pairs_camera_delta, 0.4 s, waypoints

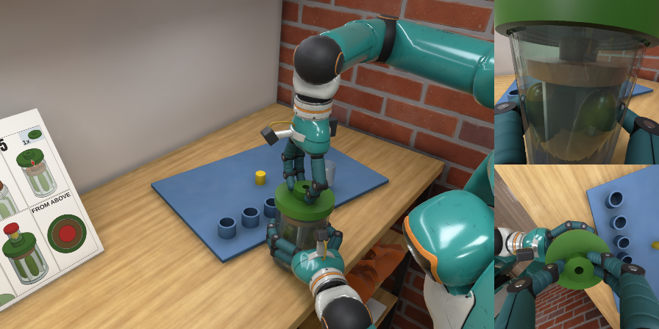R 100 43 770, -2 85 52, -35 -50 79, 32, tips 0 -23 145, 12 23 146, -12 29 146. L 100 120 846, -21 -49 85, 98 -9 19, 78, tips 0 46 145, 12 -49 146, -12 -50 146. Base. Camera 609, 2 -85 -53

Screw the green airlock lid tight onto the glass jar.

R: position x=+2 y=+0 z=+2 rotation rx=+0.2 ry=+0.6 rz=+0.1 grip=+6 thumb thumb_x=+0 thumb_y=-4 thumb_z=+0 index index_x=+0 index_y=+4 index_z=+0 middle middle_x=+0 middle_y=+3 middle_z=+0 | L: position x=-1 y=-2 z=-3 rotation rx=+0.6 ry=-0.5 rz=-0.9 grip=-15 thumb thumb_x=+0 thumb_y=-39 thumb_z=-8 index index_x=+0 index_y=+36 index_z=-7 middle middle_x=+0 middle_y=+35 middle_z=-6 | base forward=+0 left=+0 turn_left=+0.0
